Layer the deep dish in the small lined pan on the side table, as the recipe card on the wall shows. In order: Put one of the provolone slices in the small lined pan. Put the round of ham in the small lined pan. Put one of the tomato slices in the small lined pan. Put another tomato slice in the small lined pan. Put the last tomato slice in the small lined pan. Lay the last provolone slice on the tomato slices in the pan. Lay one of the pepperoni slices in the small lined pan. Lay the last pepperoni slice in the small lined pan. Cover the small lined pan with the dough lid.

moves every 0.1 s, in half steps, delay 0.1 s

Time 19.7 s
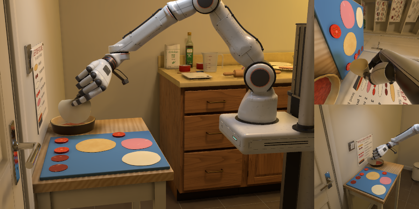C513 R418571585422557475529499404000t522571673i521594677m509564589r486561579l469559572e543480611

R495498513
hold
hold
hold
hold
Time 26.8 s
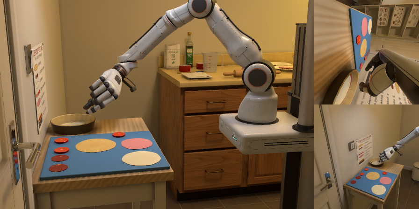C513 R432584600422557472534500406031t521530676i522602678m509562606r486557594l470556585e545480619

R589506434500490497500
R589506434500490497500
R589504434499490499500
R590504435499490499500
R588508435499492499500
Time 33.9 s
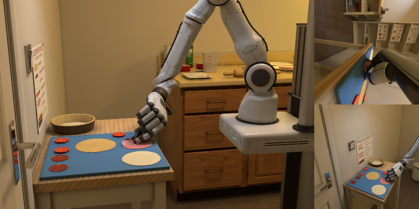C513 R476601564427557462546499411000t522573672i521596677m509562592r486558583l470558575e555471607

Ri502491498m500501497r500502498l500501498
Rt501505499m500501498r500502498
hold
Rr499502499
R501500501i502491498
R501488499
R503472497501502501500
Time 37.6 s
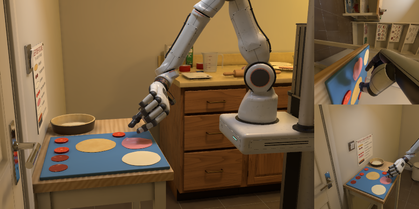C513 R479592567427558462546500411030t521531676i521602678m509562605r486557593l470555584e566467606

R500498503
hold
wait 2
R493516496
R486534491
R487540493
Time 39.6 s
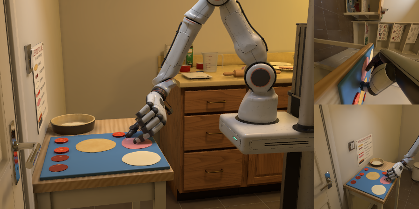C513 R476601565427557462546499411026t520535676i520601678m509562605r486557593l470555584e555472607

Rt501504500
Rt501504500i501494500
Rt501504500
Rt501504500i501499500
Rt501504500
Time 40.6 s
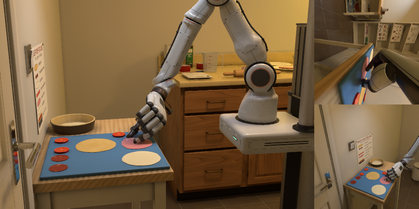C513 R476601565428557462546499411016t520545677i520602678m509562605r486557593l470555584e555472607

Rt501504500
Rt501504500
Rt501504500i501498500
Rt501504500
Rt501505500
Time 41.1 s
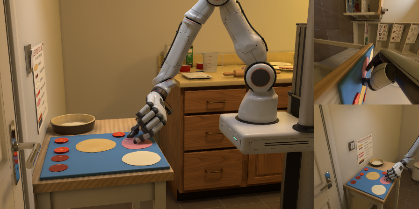C513 R476601565428557462546499411011t520550677i520602678m509562605r486557593l470555584e555472607

hold
Rt501505500
Rt501505500
Rt501505500
Rt501505500
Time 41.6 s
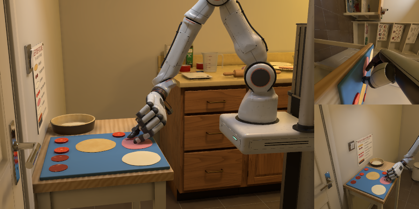C513 R476601565428557462546499411005t520556677i520603678m509562605r486557593l470555584e555472607

Rt501506500
hold
Rt502503499
Rt502507497i502490499m500500499r499500499l500500499
Rt503512495i503484497m500499495r500500496l501501496
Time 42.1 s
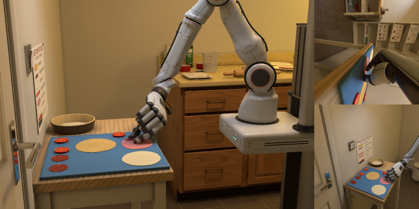C513 R476601565428557461546499411000t520561677i520603678m509562605r486557593l470555584e555472607

Rt503515494i504481496r500500496
Rt502511496i503484497m500500495r500500496l501501496
Rm500500495r500500496l501501497
Rr500500496l501501497
R500502503m500500496r500501496l500501497
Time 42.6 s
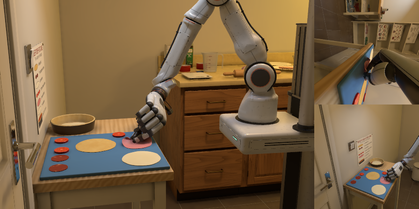C513 R476601565427557462546499411000t522572673i521593677m510561597r486557586l470557578e555472607

Ri502490498m500500496r500501496l500500497
Rm500500496r499501496l500501497
R501502501m500501496r499501496l500501497
hold
Rm500501498r500502498l500501498
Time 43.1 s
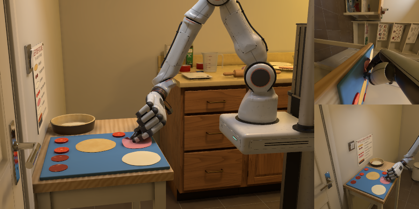C513 R476601565427557462546499411000t522572673i521592677m510563590r486559580l469559573e555471607

Rm500502498
Rr500502499
R501500501
R501490501t501505499
R503474497501502501500
R506448494501504501500i501491498
R506428492500508500500t500506498
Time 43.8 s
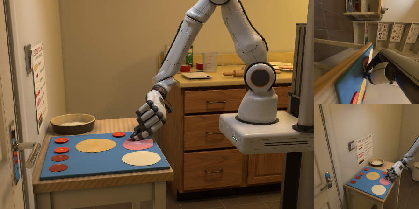C513 R476598565427557463545500411000t522572674i522591677m510564589r486561580l469559572e561468606

R504410490500510500500t500507498
R497402491500510500500i502490497
R473414504500512500500
R442436517499512501500
R419464528499514501500
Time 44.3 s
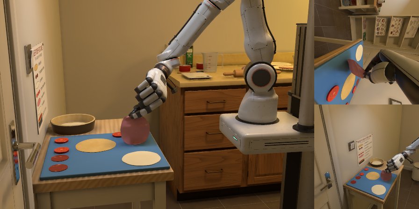C513 R472575564424558471536501407000t522572674i523587676m510565589r486561579l469559572e580463601

R409488535499518501500
R407498536499522501500t499492502i498505502m499497517r500497514l501496513
R407500536499526501500i499502502
R406500535500526503500t499489502r500498511
R406498535500526503500i500496500
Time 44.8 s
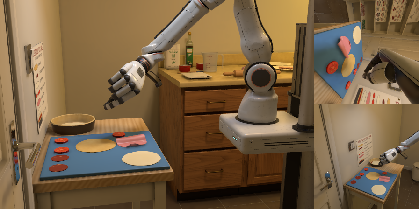C513 R447572574420558485517499402000t521565676i522591678m509561604r486557592l470555584e567466603

R407498536500526503500i500495500
R407498536500528503500i500495500
R407498536501526501500i500495500
R409498535501522501500i500495500
R427498528500516503500i500495500
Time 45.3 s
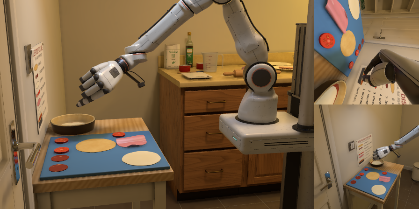C513 R421572584419558504494500400000t521560677i522584678m509562606r486557594l470555585e554472604

R464498515i501495500
Ri501495500
Ri501495500
R503500500501502501500i500494500
Rt501505498i501495498m500500499l500500499
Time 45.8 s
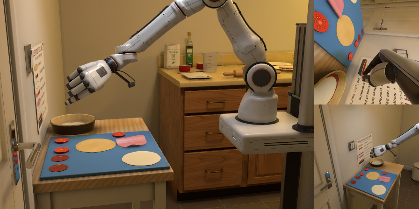C513 R413572587419558509489500401000t521559677i523578679m509562606r486557594l470555585e551473604

Rt502512497i502489496m500500496r500500496l501500496
Rt501506498i501495498m500499495l501501496
R503498500t500504499i500496499m500500497
R518504496500492500500t500496500i499502500l501500500
R536510491500484500500t500483500i499515500m500500502r500500502l500499502
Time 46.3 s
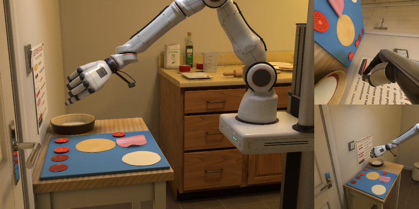C513 R414572587419558509489500401000t521559677i523577679m509561601r486557590l470556581e552473604

R551516487500476500500t501478500i498529501m500500503r500500503
R558520486500468500500t500475500i498523500m500500503r500500503l500500503
R560522487500464500500t500485500i499512499m500500502r500500502
R555520488499462499500
R551520490499462499500
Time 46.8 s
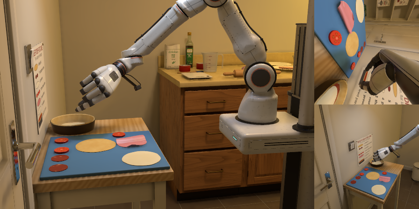C513 R428577582419557488515500401029t521531677i521602678m509561605r486557593l470556584e552473608

R548520490501462499500
R547518488501462499500
R547516488499462499500
R545518490499462499500
R545518490500462497500
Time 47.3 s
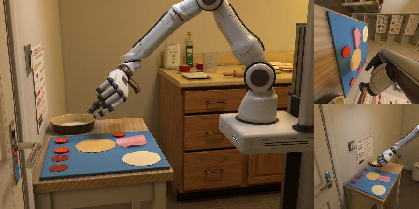C513 R441582578428557460548500412030t521530677i521603678m509561605r486557594l470556585e546477611

R546518487501464499500
R546518487500464500500
R550518485499462499500
R551518484500462497500
R556520483501464499500
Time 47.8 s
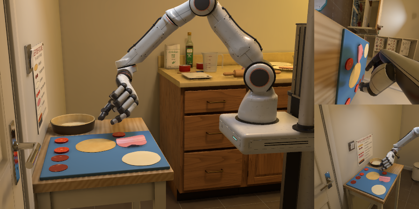C513 R455587573446557438575500434030t521530677i521603678m509561605r486557594l470556585e540482612

R556522483500466500500
R546518484500474500500
R533512488500482500500
R519504493
hold
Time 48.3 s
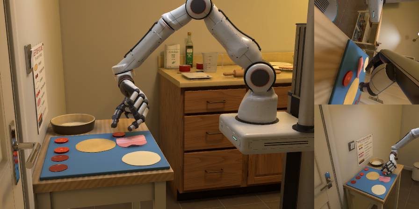C513 R467592569461557427588501453030t521530677i521603678m509561605r486557594l470556585e538484611

R503498500
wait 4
R503498500
hold
hold
R499516493
R496532487
R496538487
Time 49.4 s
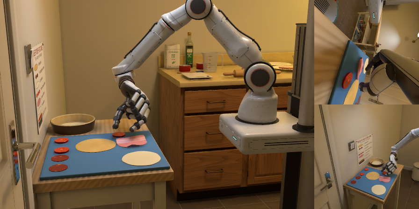C513 R467594567462557427589500454030t521530677i521603678m509561605r486557594l470556585e536486611

R500534492
R503526497500500500500
R503518500
R501510501
hold
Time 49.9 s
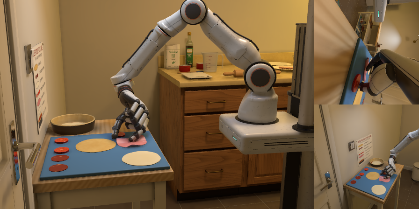C513 R466601566462557427589500454030t521530677i520603678m509561605r486557594l470556585e533489611

hold
Rt500505500i501497501
Rt500507500i501495500
Ri501494500
Rt500505500i501493500
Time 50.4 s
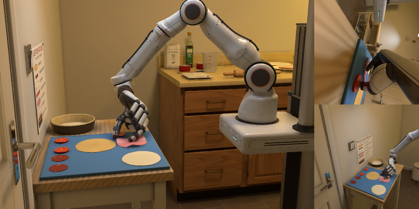C513 R467601566462557427589499454024t521536677i520602678m509561605r486557594l470556585e533489611

Rt500504500m500501501
Rt500504500i501493500
Rt500504500i501491500
Rt500504500i501496499
Rt500504500
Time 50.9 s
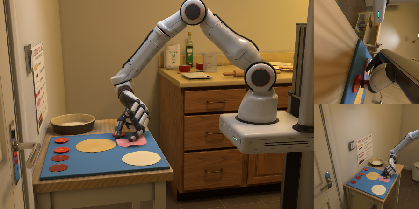C513 R467601566463557427589499454017t521542677i520600679m509562605r486557594l470556585e533489611

Rt500504500
Rt500504500i501497500
Rt500504500i501498500
Rt500504500
Rt500504500
